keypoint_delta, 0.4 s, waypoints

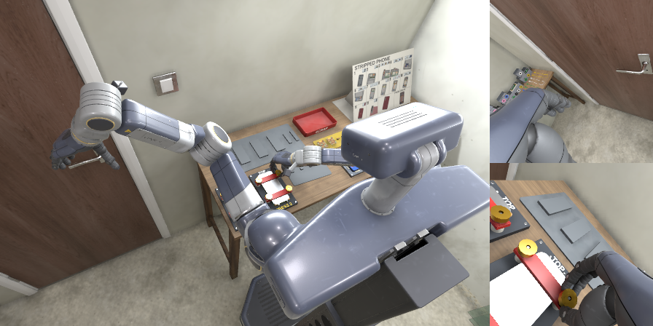R 188 1008 709, 0 100 0, -71 0 70, 17, tips 13 30 124, 25 62 125, 6 63 125, -10 43 56, -22 42 51. L -347 552 408, 0 100 0, 98 0 -18, 96, tips 15 12 123, 21 -106 124, 4 -106 125, -13 -107 122, -28 -104 102. Base. Camera 1919, 3 80 60, 100 -4 0

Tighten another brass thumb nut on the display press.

R499499500486501506517501493t505515496i498493498m500492497r499499500l500500500 L500500500 B500500500
